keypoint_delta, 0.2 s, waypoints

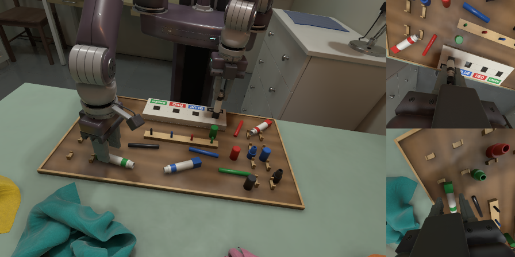R -159 414 364, 0 100 0, 26 0 97, 40. L 126 345 561, 0 100 0, -100 0 -4, 20. Base. Camera 465, 8 66 75, 99 -12 0

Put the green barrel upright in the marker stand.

R499521502500500497501501497 L500508500519500500480500498 B500500500
